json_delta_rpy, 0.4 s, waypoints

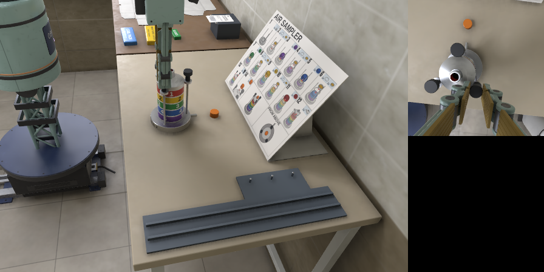R 524 -632 187, 0 0 -100, -2 -100 0, 24. Base. Camera 430 -1359 632, 22 72 -66, 97 -23 7

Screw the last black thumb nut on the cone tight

{"arm": {"position": {"x": 0.1, "y": 0.0, "z": 0.1}, "rotation": {"roll": 0.0, "pitch": 0.0, "yaw": -0.5}, "grip": 0.22}, "base": {"forward": -0.1, "left": -0.1, "turn_left": 0.0}}
